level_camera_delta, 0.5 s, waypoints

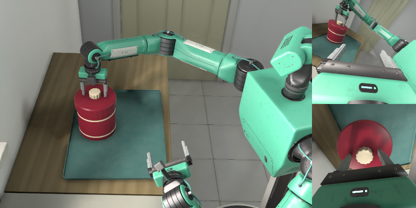R -226 1067 1292, 0 100 1, 100 0 -7, 84. L 72 953 862, -13 8 99, 93 -34 15, 110. Base. Camera 2169, 2 66 75, 100 -4 0

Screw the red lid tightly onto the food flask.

R545432496504465519500 L501500500500500500500 B500500500
